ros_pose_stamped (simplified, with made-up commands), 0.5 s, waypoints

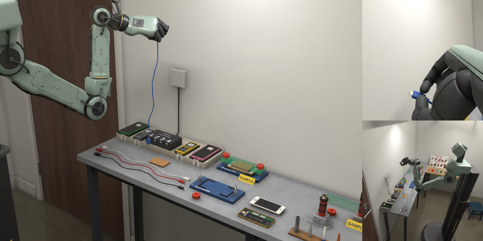R 639 -286 1351, 79 -13 -60, -1 -98 21, 0, tips 22 41 129, 25 67 131, 8 54 76, -14 52 67. Base. Camera -977 -1083 1728, 85 37 -38, 40 -92 0
pose: {position: {x: 0.6394, y: -0.2862, z: 1.3514}, orientation: {x: 0.893, y: 0.043, z: 0.438, w: 0.097}}
gripper: {position: 0.0002}
thumb: {thumb_x: 0.0223, thumb_y: 0.0412, thumb_z: 0.1291}
index: {index_x: 0.0245, index_y: 0.0666, index_z: 0.1314}
middle: {middle_x: 0.0084, middle_y: 0.0544, middle_z: 0.0755}
ring: {ring_x: -0.0136, ring_y: 0.0523, ring_z: 0.0675}
base: {forward: 0.0000, left: 0.0000, turn_left: 0.000}

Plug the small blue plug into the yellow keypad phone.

pose: {position: {x: 0.6654, y: -0.1698, z: 1.3605}, orientation: {x: 0.888, y: 0.047, z: 0.448, w: 0.094}}
gripper: {position: 0.0000}
thumb: {thumb_x: 0.0234, thumb_y: 0.0472, thumb_z: 0.1260}
index: {index_x: 0.0255, index_y: 0.0616, index_z: 0.1284}
middle: {middle_x: 0.0084, middle_y: 0.0536, middle_z: 0.0752}
ring: {ring_x: -0.0136, ring_y: 0.0523, ring_z: 0.0665}
base: {forward: 0.0001, left: 0.0000, turn_left: 0.001}
